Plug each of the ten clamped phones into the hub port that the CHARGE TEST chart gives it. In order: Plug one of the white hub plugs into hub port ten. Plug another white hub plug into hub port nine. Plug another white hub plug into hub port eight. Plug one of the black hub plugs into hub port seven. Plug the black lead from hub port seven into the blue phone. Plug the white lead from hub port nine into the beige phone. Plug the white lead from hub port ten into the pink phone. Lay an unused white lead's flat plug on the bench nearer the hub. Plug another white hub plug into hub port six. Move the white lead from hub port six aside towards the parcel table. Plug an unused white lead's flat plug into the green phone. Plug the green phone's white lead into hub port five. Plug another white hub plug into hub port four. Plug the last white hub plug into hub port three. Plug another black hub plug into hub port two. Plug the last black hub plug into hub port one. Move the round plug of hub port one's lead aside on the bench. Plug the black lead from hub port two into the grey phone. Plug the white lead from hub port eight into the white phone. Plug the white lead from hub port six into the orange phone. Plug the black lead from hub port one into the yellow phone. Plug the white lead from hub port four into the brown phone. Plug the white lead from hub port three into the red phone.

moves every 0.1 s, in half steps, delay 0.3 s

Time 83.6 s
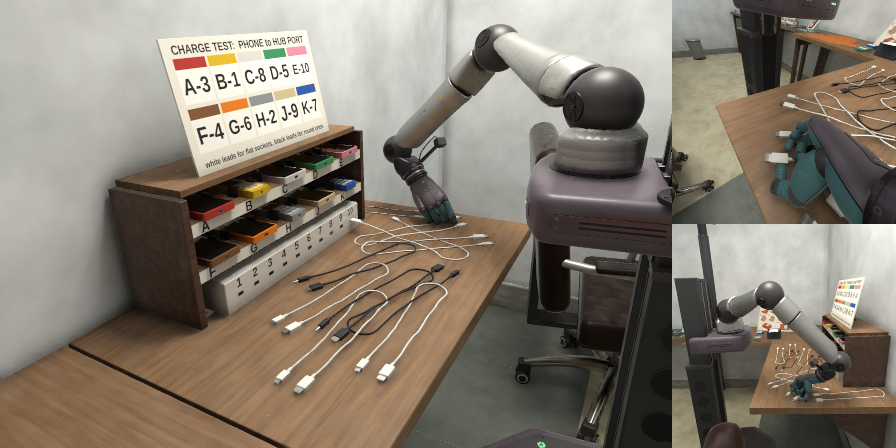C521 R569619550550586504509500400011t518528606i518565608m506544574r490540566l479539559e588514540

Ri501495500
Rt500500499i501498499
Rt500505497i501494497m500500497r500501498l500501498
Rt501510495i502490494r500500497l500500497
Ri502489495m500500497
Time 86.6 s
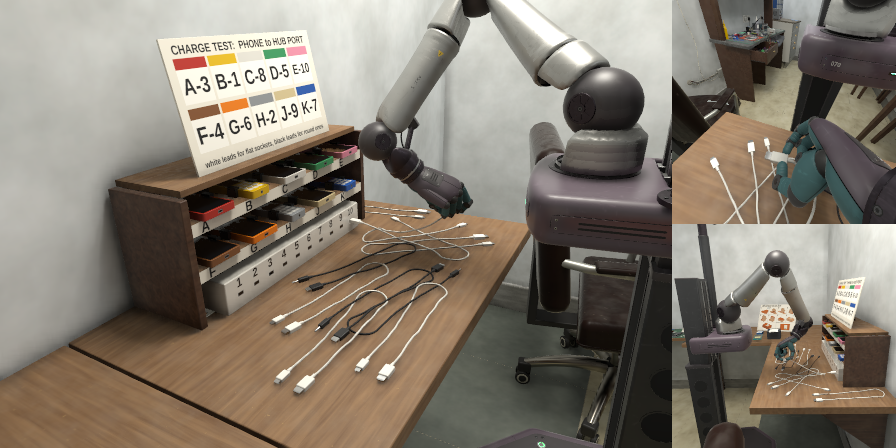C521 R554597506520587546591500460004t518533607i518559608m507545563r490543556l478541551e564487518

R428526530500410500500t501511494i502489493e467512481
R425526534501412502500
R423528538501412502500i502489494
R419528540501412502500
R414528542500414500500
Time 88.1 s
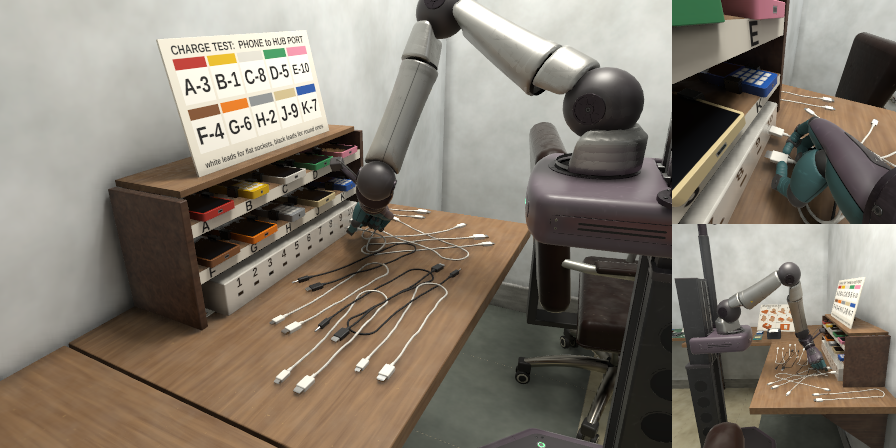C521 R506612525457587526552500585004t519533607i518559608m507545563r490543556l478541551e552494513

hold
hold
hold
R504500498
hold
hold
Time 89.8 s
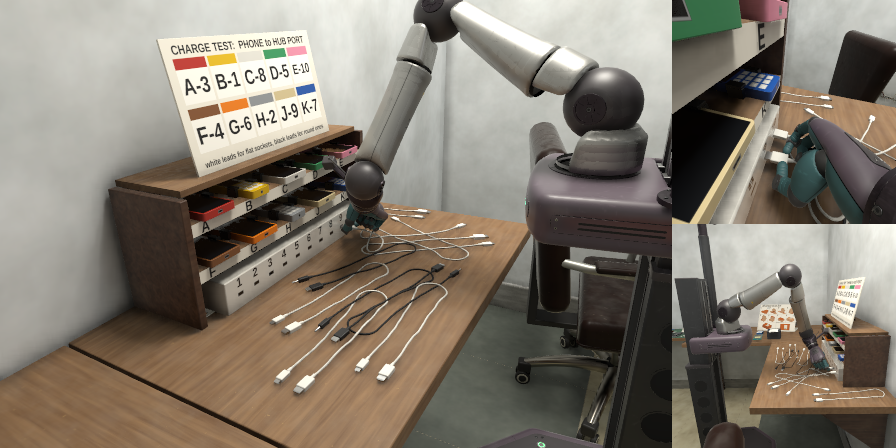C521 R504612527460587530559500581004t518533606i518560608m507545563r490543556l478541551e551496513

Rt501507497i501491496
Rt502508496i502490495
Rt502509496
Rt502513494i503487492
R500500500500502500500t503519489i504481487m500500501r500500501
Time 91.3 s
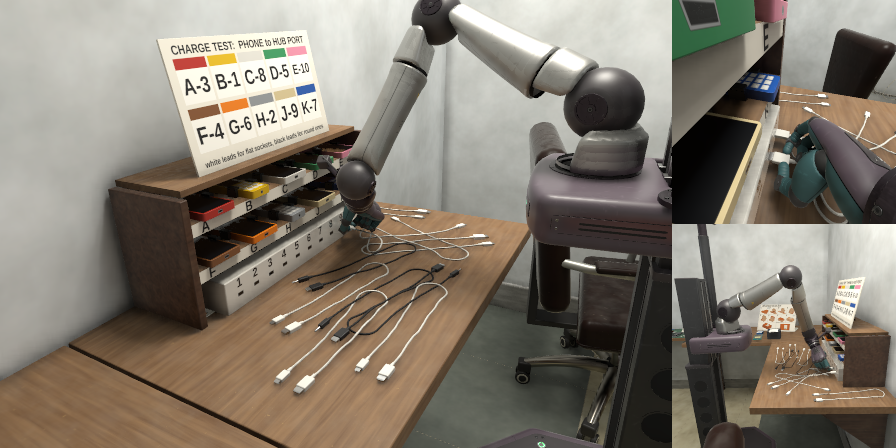C521 R502612527462587532565500576004t515533606i518560608m507545562r490543556l478541551e550497512

R489498508
R487498509
R485498510501500502500
R485498510t508522487
R485498510
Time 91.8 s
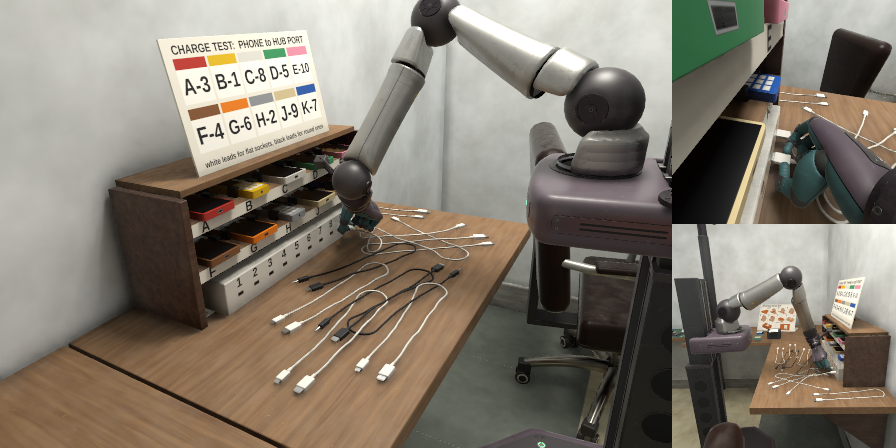C521 R502612527463587533566500575004t514533606i518560608m507545562r490543556l478541551e549498512

R485498510
hold
R489498508
hold
hold
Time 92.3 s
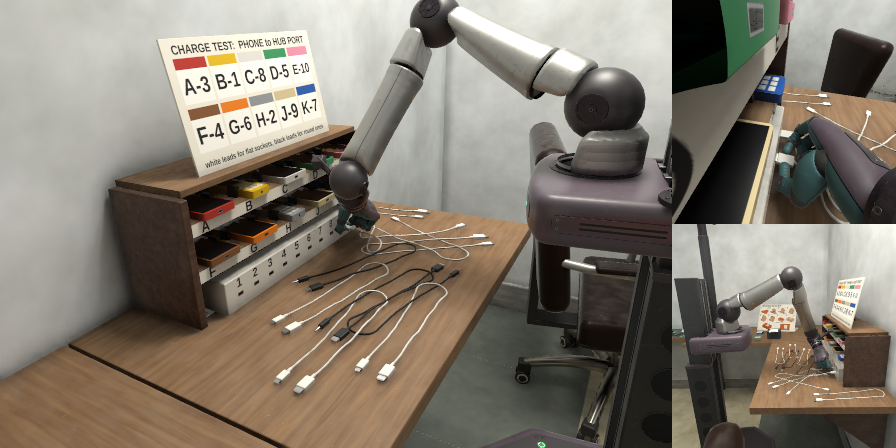C521 R500612529463587533566500575004t514533606i518560608m507545562r490543556l478541551e549498512

R501500502500500500500
hold
hold
hold
R503498501
hold
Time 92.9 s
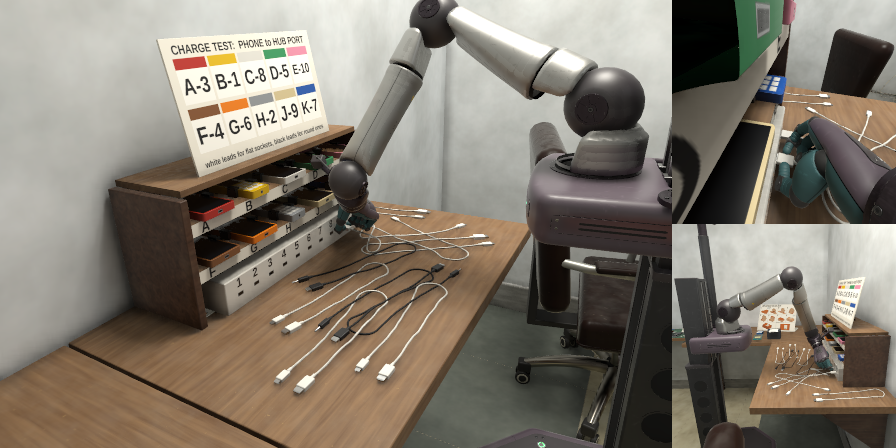C521 R500612529463587533566500575004t515533606i518560608m507545562r490543556l478541551e549498512

Rt509522486
hold
hold
hold
R501498502
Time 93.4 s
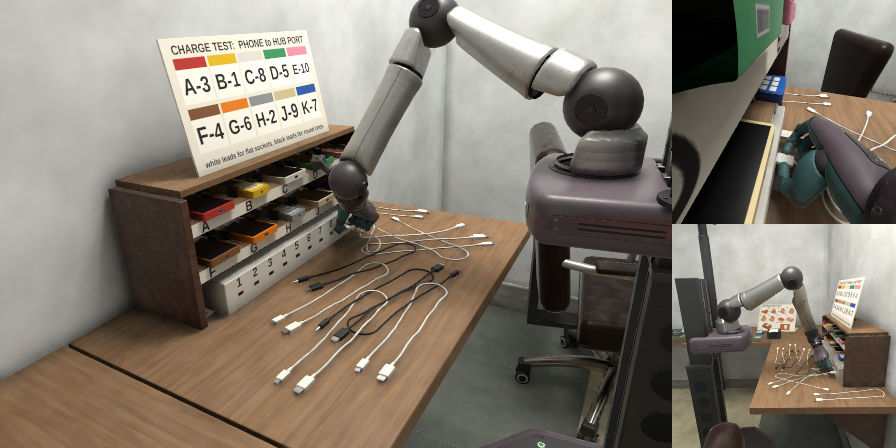C521 R500612528463587533566500575004t517533607i518559608m507545562r490543556l478541551e549498512

hold
hold
Rt501513493i502488493
Rt500501500i500499500
Rt500498500i500502500
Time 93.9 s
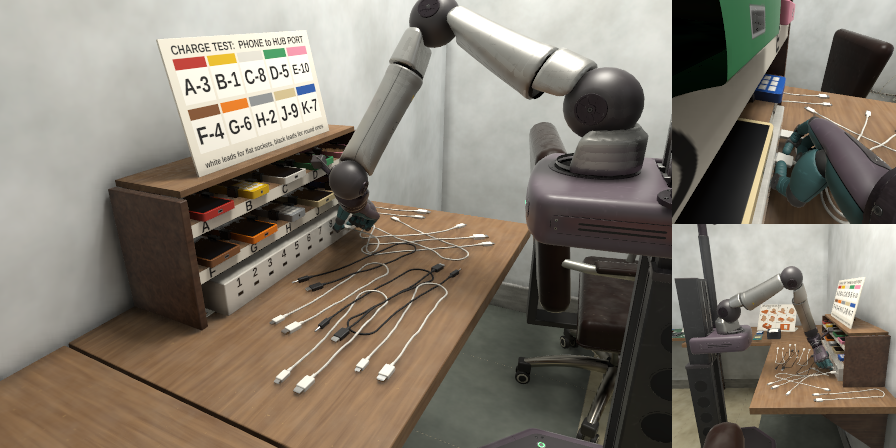C521 R500612528463587533566500575004t520533607i518559608m507545562r490543556l478541551e549498512

Rt500496500i500504500
Rt500494501i499507499m500499502r500499502l500499501
Rt498495500m500499506r500499504l500499503
R502500499l500499503
Rt498498499m500500506r500499506l501499506
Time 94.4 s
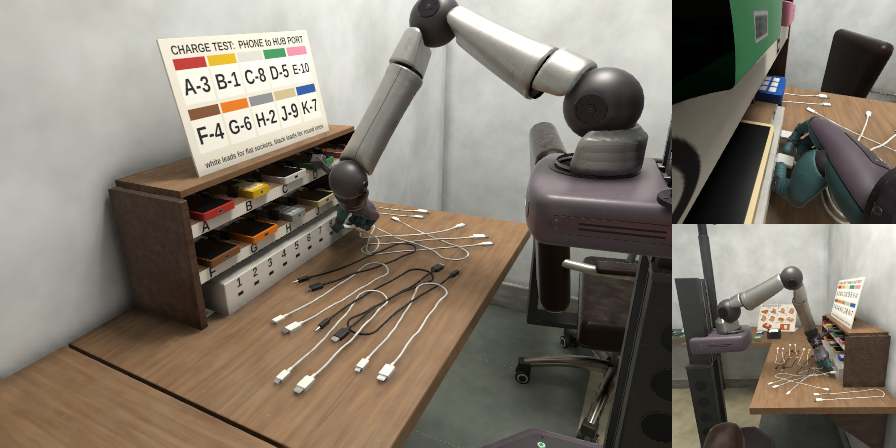C521 R500612529463587533566500575011t519528607i518563608m507544563r490542557l478541551e549498512

R504496500t499502500m500500506r500500504l500500504
R507490496i500502501m500500505r500500503l500500503
R519478489499506503500r500500502l500500502
R539466479499518503500i500500501m500500502
R561458469500538500500i500499500r500500502
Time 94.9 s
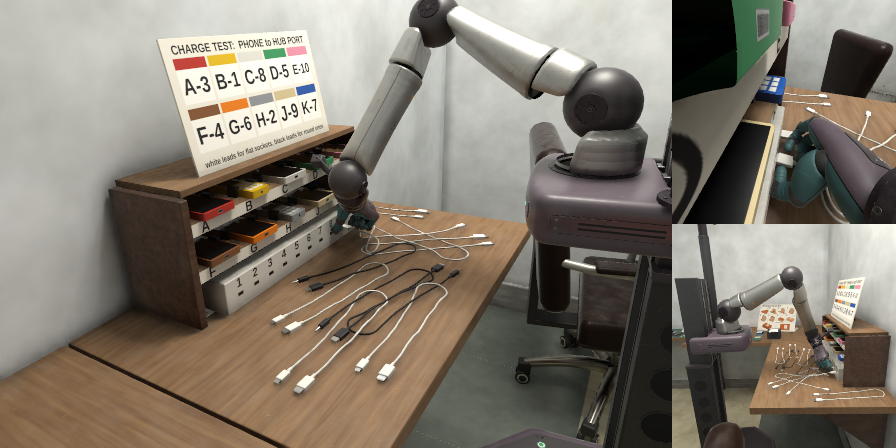C521 R501611528463587533567500575012t517528607i517566608m507544573r490541563l478540557e549498512

R574460469500558500500r500499501l501500501
R579468470500574500500r500499501
R577478474500584500500r500499501l500499501
R574484478499588498500
R572490481499590498500
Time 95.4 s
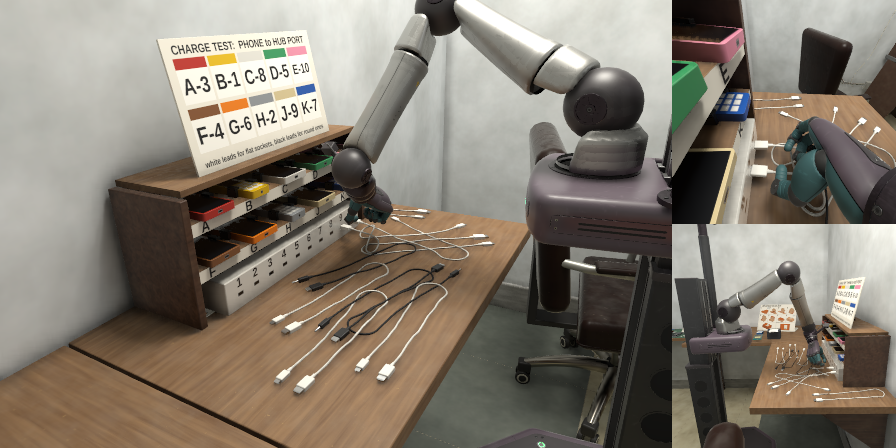C521 R515603523477586545589501545011t517528607i517566608m507544574r490540566l479540559e552492511

R569492485499590498500e519518531
R568494486500588500500e526518536
R566496487500588500500
R567496489500588500500
R566496491499590498500
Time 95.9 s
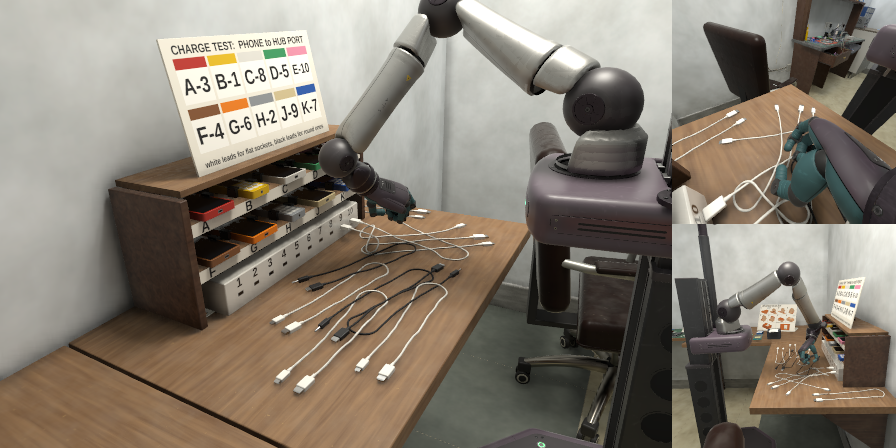C521 R530601519506587550599500487011t517528607i517566608m507544574r490540566l478539560e555495515

R568496495497590499500
R569496497498588501500
R571496500500588500500
R573496504500588500500
R575498507500588500500e611498544
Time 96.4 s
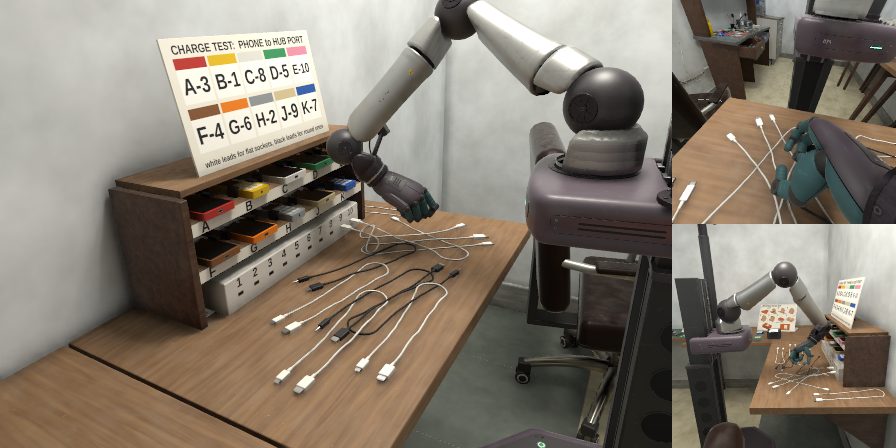C521 R545601517536587535569500428011t517528607i517566608m507544574r490540566l478539560e566495524

R579508511500586500500e637518555
R581522511498584501500e661546560
R574540510498574501500e649560551
R560558506498552501500e608558535
R542556502500530500500e556544519
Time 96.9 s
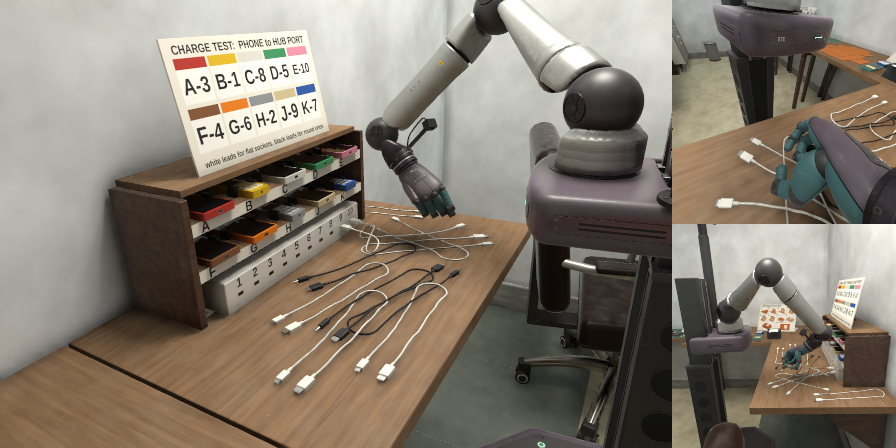C521 R562602517550586505510500400011t517528607i517566608m507544574r490540566l478539560e592496535

R522536499e524526510
R509514500e508508502
hold
hold
hold
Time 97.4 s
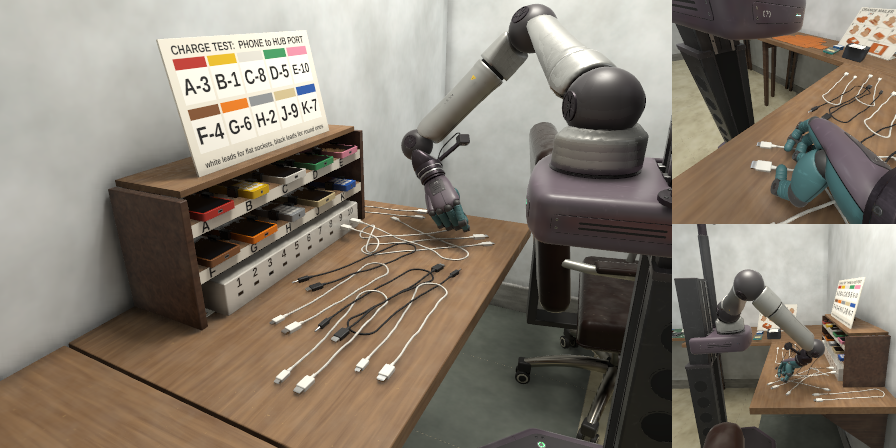C521 R571611518550586492485500401011t517528607i517566608m507544574r490540566l478539560e606505539

hold
hold
R501500497
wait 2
R518514499500504500500
R533530502500508500500
R539538504501508502500
R529536503
R516526500
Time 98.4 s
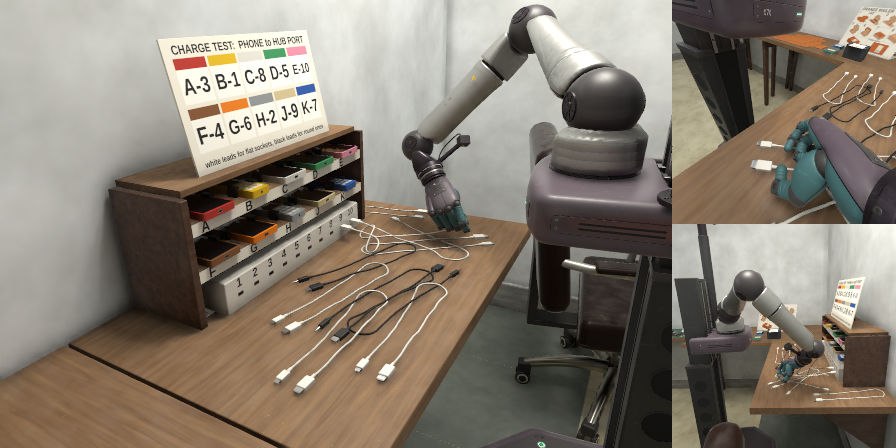C521 R572612518550586492484500401011t517528607i517566608m507544574r490540566l478539560e608506540

R508516498
hold
hold
Rt500505500i500495500
hold
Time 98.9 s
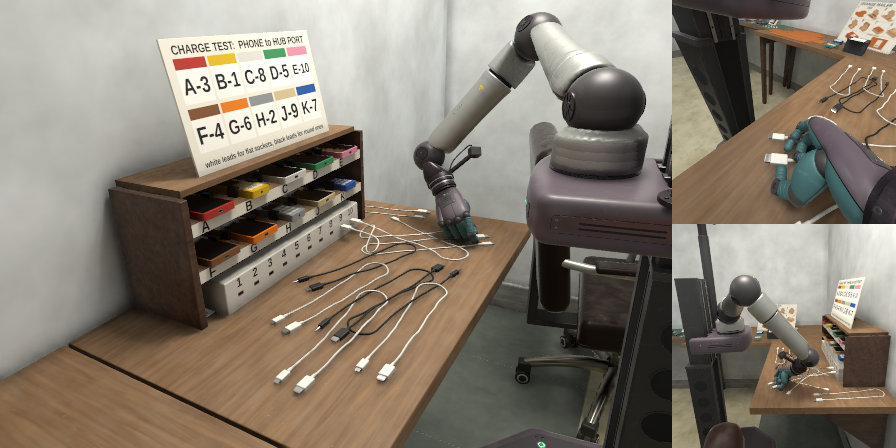C521 R577619519549587491481500402011t517528606i518566608m507544574r490540566l478539560e610509541

Ri501495500
Ri501495500
Rt500499499i501498499
Rt500504497i501494497m500500498r500500498l501501498
Rt500509496i501490495m500500497r500500497
Ri501491496m500500497l501501497
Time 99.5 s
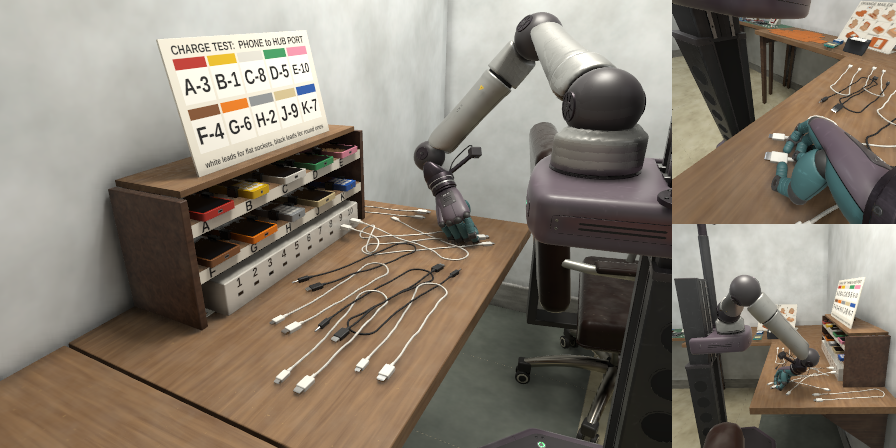C521 R577619519549587491481500402005t518532607i518561608m507544574r490540566l478539560e610509541

Rt500508497i501492497m500500497r500500497
Rt501509496i502491496m500500497r500500497l500500498
Rt501510495i502489495m500500497r500500497l500500498
Rt501511495m500500497r500500497l500500498
Rm500500497r500500497l500501498
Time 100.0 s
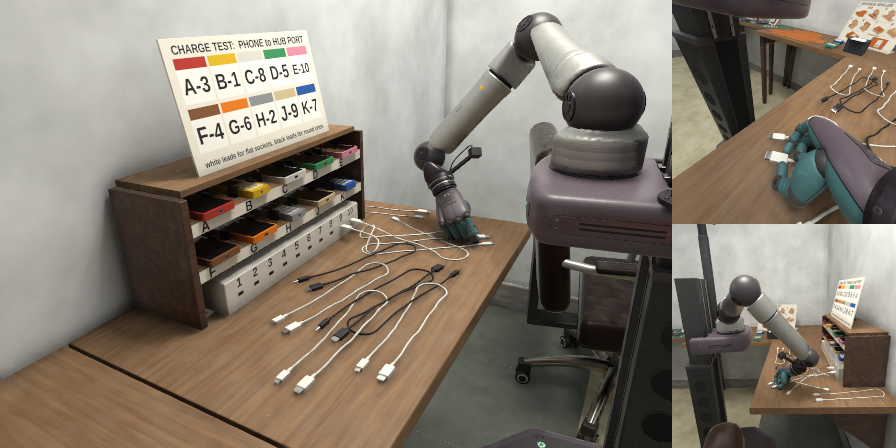C521 R577619518549587491481500402004t518533606i518560608m507544570r490540562l479540556e610509541

Rm500500497l500501498
R499496498m500500497r500501498l500501498
R489468497500492500500
R477432496500480500500i502488494m500501498r499501498l500501498
R466404491500456500500t500508496i502491496m500501498
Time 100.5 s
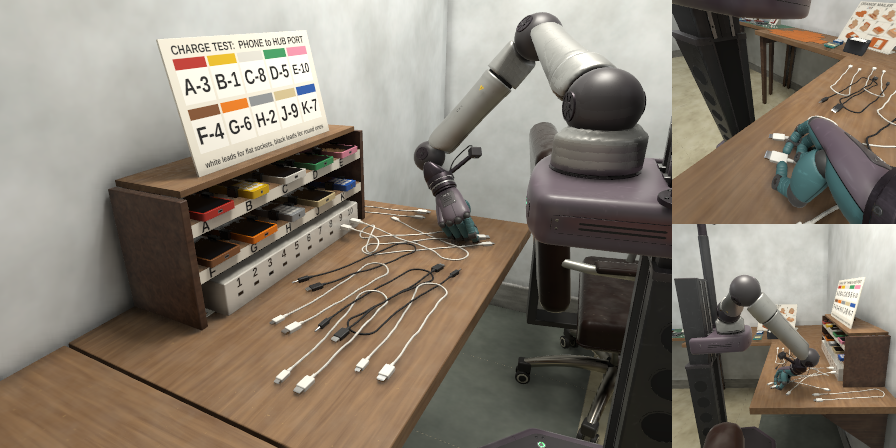C521 R577619518549587491481500402004t518533606i518559608m507544566r491540558l479541553e610509541

R458396486500436500500t499505497i501494497r499501499
R450402484501420497500r500502499
R446410484501416497500t500507497i501492496e417452470
R440424482501414497500t501508496i502491495
R435436481500414500500t501509496i502490495
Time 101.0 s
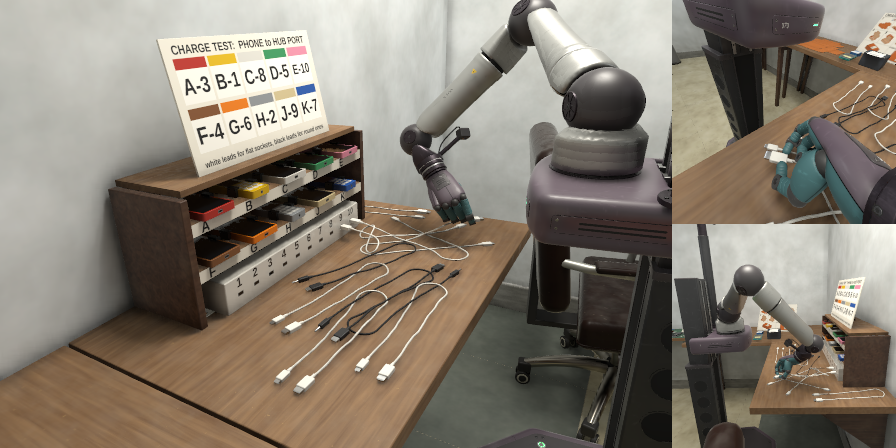C521 R571603518549587504509500400004t518533607i518559608m507545563r490541556l478542551e600497536

R429452479500412500500t500510495i502489494
R424466478500412500500t500507497i501493496
R423480476502412499500t499505497i501494497e411500466
R423492476502412499500e417508468
R423502476502412499500t500505497
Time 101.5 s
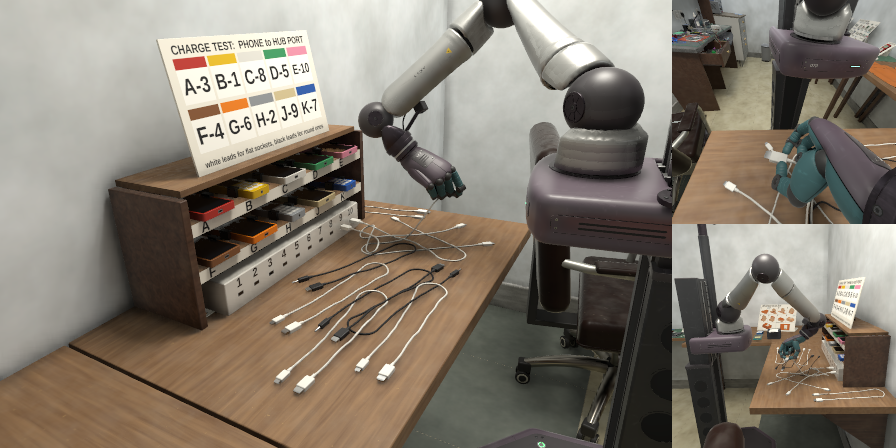C521 R556588515536587534569500428004t518532607i518559608m507545563r490543556l478542551e581490528

R422510479500412500500
R423518480500412500500
R424526482500412500500
R426536486501412502500t500506497e449520473
R430548488501412502500t500507497i501492496e455524481
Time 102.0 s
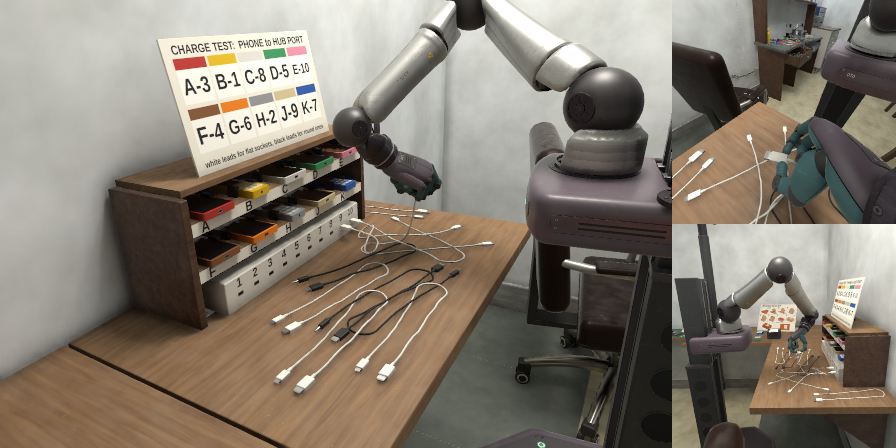C521 R537588511507587549599500487004t518533607i518559608m507545563r490543556l478542551e564492521

R434562493501412502500t500508496i502491495e461530487
R438572500500412500500t500509496i502490495e468532492
R435576510500416500500t500511495i502489494
R429574520498422501500t501512494i502488493
R428560530498442501500
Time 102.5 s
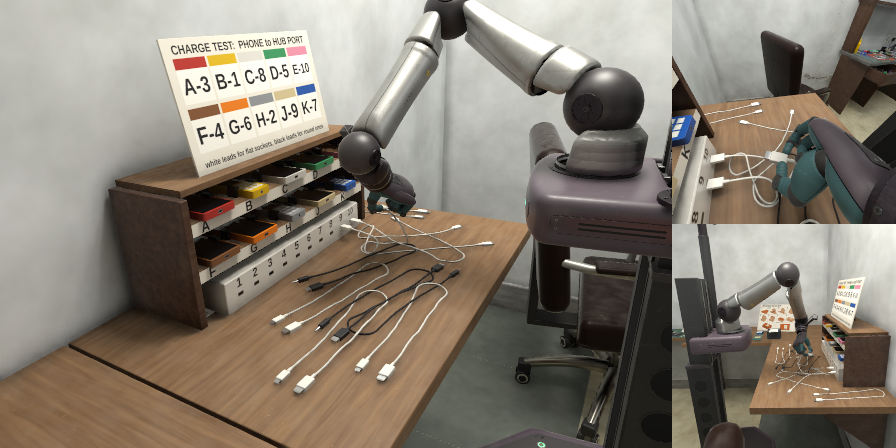C521 R520598509474587543586500552004t518533607i518559608m507545563r490543556l478542551e554497516

R432544535500462500500
R450522530501482502500
R470510521
R486502512
R495500507t500509496i502491495
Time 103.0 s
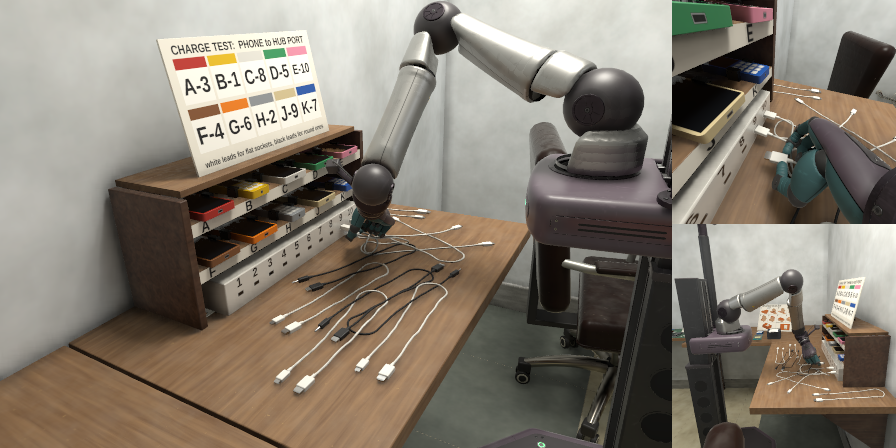C521 R502612513458587526552499585004t518533607i518559608m507545563r490543556l478542551e551503517

R497498504t500506497i501494497
hold
hold
hold
hold
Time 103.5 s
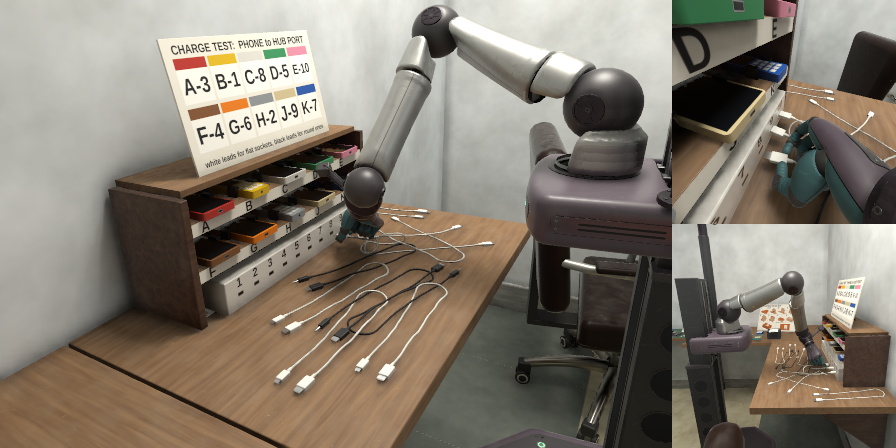C521 R500612515457587526552500586004t518533607i518559608m507545563r490543556l478542551e551503517

hold
R503498501
R504498503
hold
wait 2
R497498504500510500500
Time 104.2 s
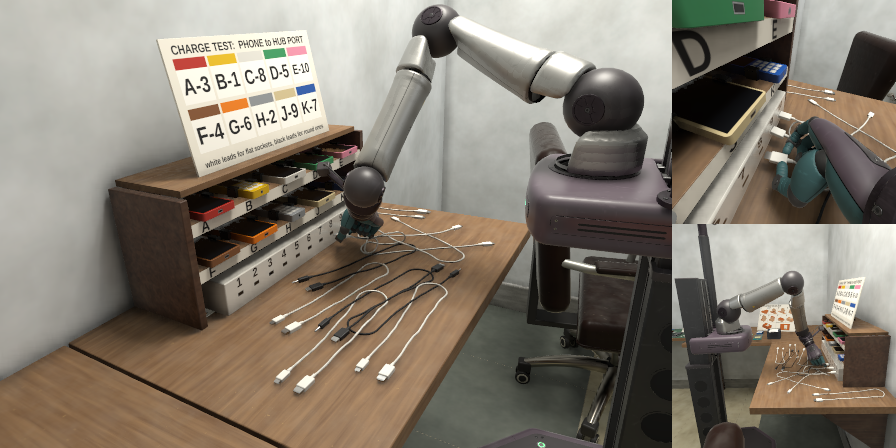C521 R500612515457587526552500585004t518533607i518559609m507545563r490543556l478542551e551503517

R495498507500516500500
R493498508500516500500
R494500506
R496500505
hold
R497498504
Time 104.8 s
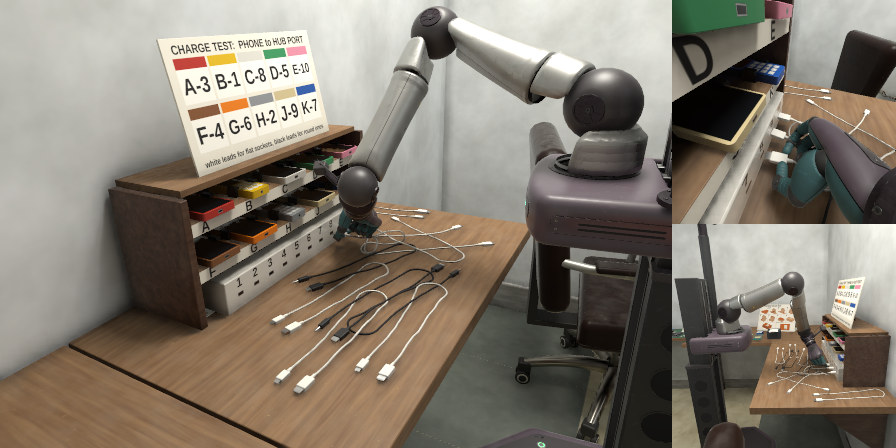C521 R499612517459587529558500581004t518533607i518559609m507545563r490543556l478542551e550504516

R495498503
hold
Ri501493496
Rt501507497i502492496
Rt501508496i502491495
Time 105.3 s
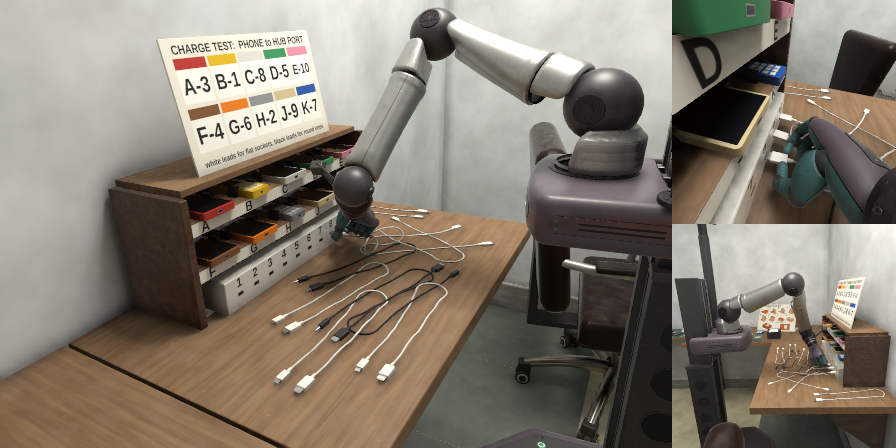C521 R498612517460587530559500581004t517533606i518560609m507545563r490543556l478542551e550505516

Rt501509496i502490495
Rt501513494i502487493
Rt503519489i504481488m500500501r500500501
R498500501500504500500t503522486i505478485
R496500502500506500500
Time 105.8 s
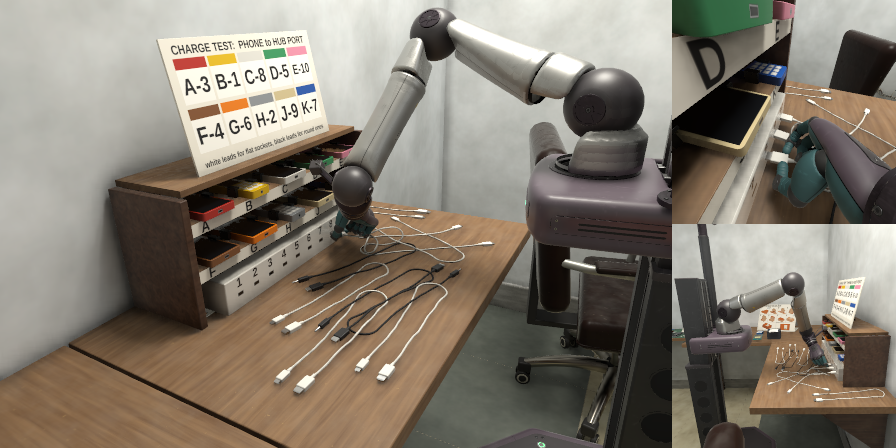C521 R498612517460587530559500581004t517533606i518560609m507545563r490543556l478542551e550505516

R495498503500508500500r500500499
R493498504498508501500m500500499
R493498504498508501500t503522486
R491498505501508502500
R490498508501508502500
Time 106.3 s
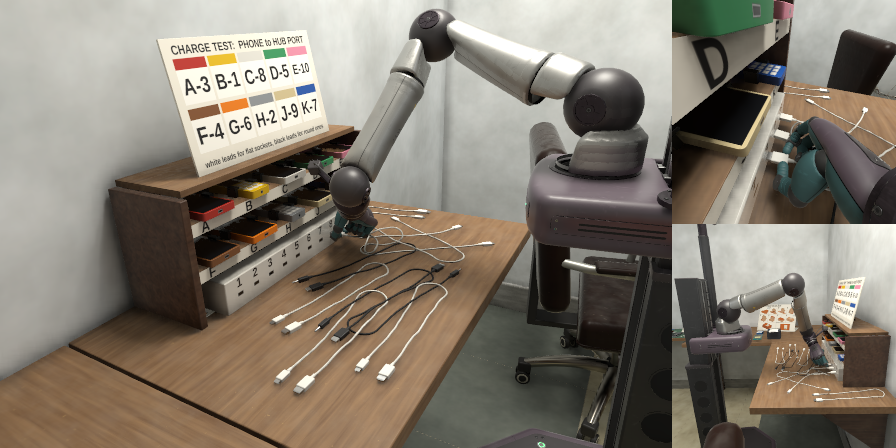C521 R498612517461587531562500579004t517533606i518560609m507545564r490543556l478542551e549505516

R490498508e496512502
R489498508500504500500
R490498510
R490498510
R488498511
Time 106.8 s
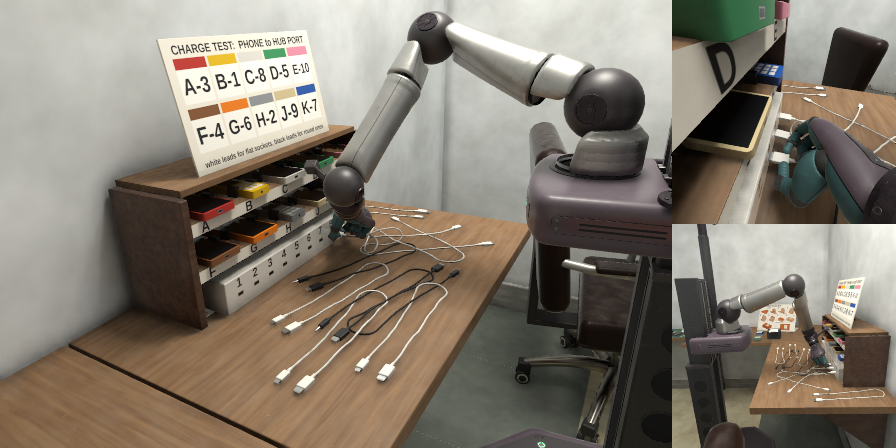C521 R496612517462587533565500576003t515534606i518560609m507545563r490543556l478542551e548507516

R488498511
R488498511
R488500511
R488500511
R488498511
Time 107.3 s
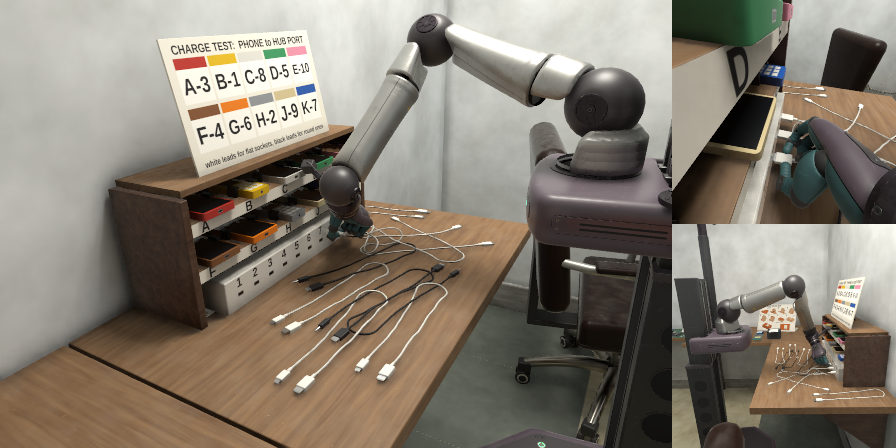C521 R495612518463587533566500575003t513534606i518560609m507545563r490543556l478542551e548507516

R489498508
hold
hold
hold
hold
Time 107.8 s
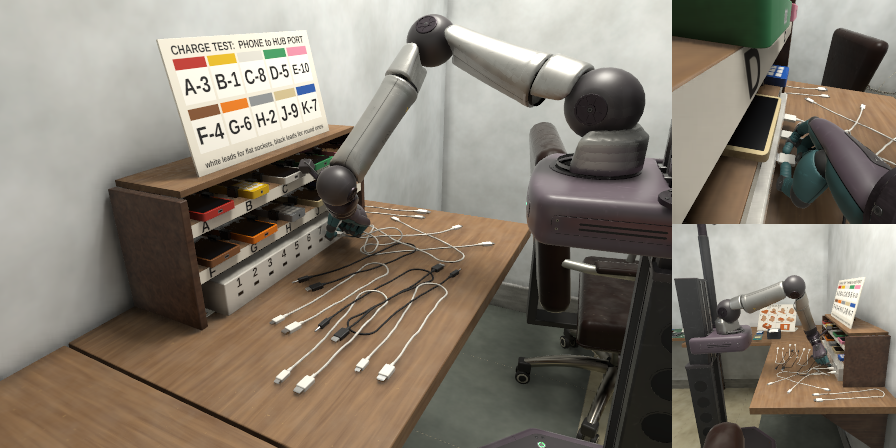C521 R494612519463587533566500575003t513534606i518560609m507545563r490543556l478542551e548508516

R503500501500500500500
hold
hold
R501498502
R503498501
hold
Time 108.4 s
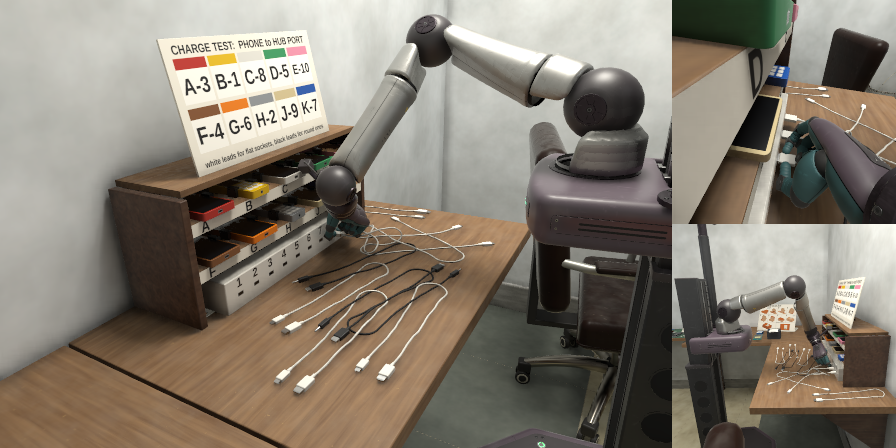C521 R494612519463587533566500575003t514534606i518560610m507545563r490543556l478542551e548508516

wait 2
Rt505516492i503483489
Rt502505498i501494497
Rt500499500i500501500
Rt499496500i499504500
Rt499495500i499506500
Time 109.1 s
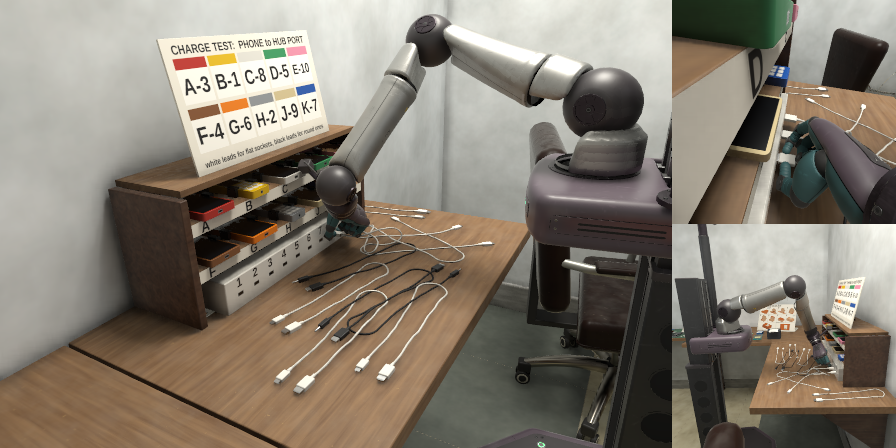C521 R494612519463587533566500575003t514534606i519560610m507545563r490543556l478542551e548507516

hold
Rt500499500
hold
Ri500502500
hold
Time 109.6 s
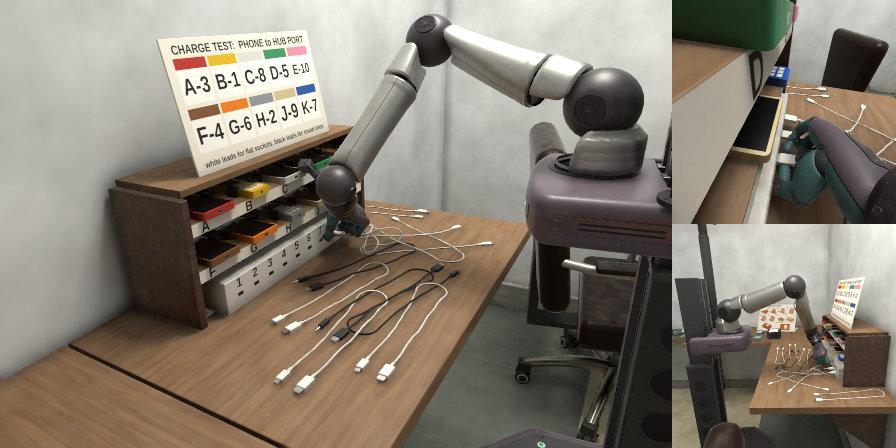C521 R494612519463587533566500575010t513529606i518564609m507545563r490543556l478542551e548507516

R507500496i500502500
R528504485501500502500
R544506476
R539504479
Rt502500500m500499503r500499502l500499502
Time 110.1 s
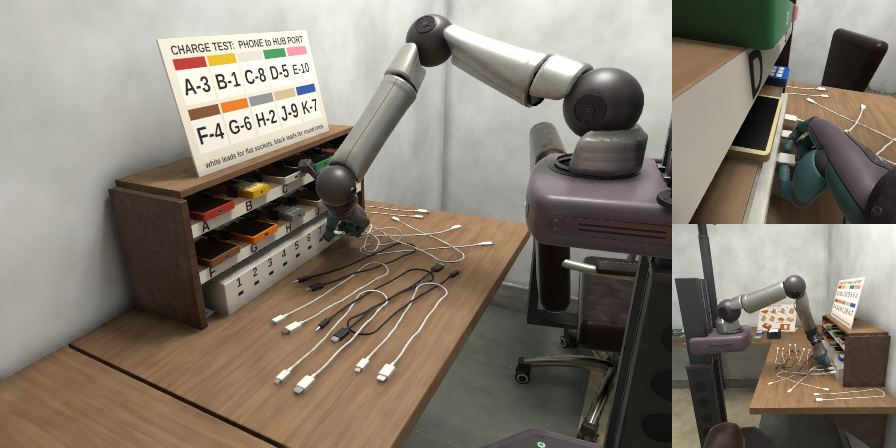C521 R495612519463587533566500575010t513530606i518566609m507545563r490543556l478542551e548507516

Rt503500500i500499499m500499507r500499504l500499503
Rm500498507r500497505l501498506
Rt502500500i499498499m500499507r500499506
Ri500499499m499500505l500500503
Rr500501503l500500502
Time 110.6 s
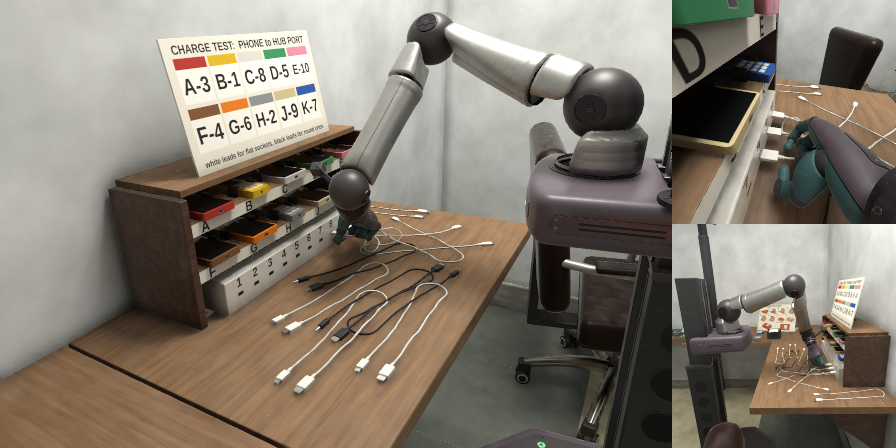C521 R500613515462587533566500575010t515530606i518566609m507543567r490541559l478541553e548507516

R502494499m500501502r500500502l500500502
Rt501500500r500500502
hold
Rr500500501l500499501
Rt500504500i500495500
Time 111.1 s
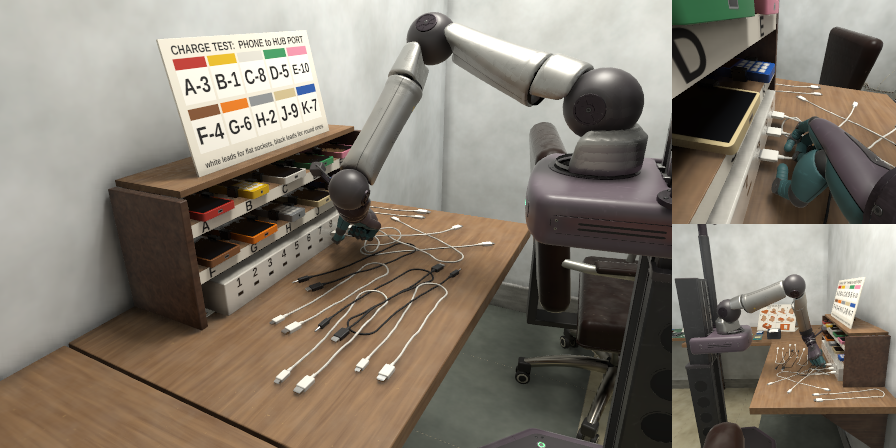C521 R500612515463587533566500575009t517530606i518565607m506543573r490541564l478540558e548506516

hold
hold
Rt500502500i500495500
hold
Rt500499500i500495500
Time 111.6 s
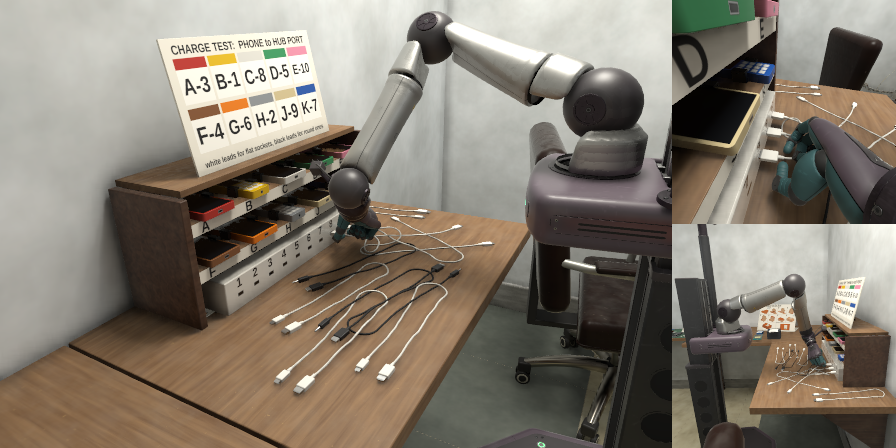C521 R500612515463587533566500575004t517533606i518561608m507544574r490540566l478539560e548506516

Rt500496500i500495500
Ri500495500
Ri501495500
Ri501495499
Ri501495499
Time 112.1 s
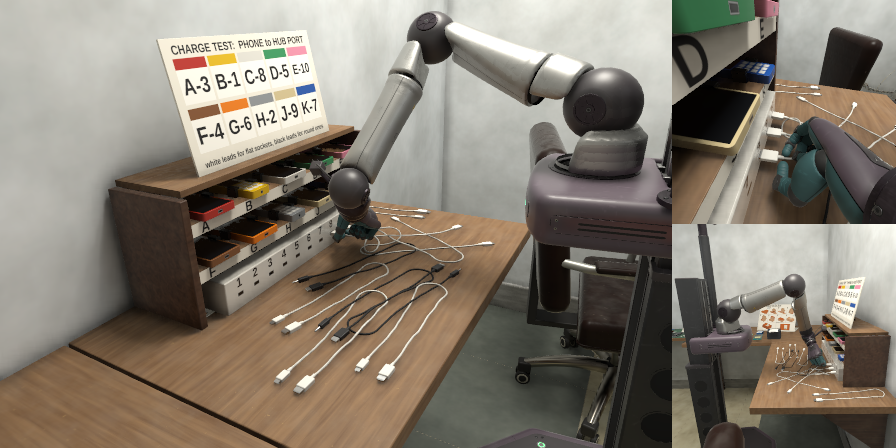C521 R500612515463587533566500575003t517531606i519554608m507544574r490540566l478539560e548506516

Rt500501500i500498499
Rt501509497i501493495m500500499r500500499l501501498
Rt500504501i500497499m500500501r500500501l501500500
Rt500504501
R501498502t500502499i499497498m500500501r500500501
